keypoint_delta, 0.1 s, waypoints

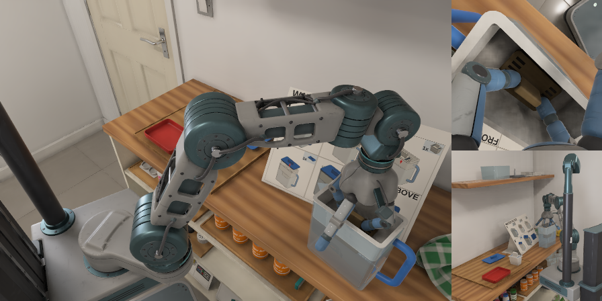R 254 582 443, 0 100 0, -63 0 78, 35, tips 0 -24 156, 121 0 141, 0 30 156, -121 0 141. Base. Camera 749, -3 65 76, 100 5 0

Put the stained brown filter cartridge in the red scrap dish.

R500500501490500510509500488t500513495i493500505m500482492r507500505 B500500500
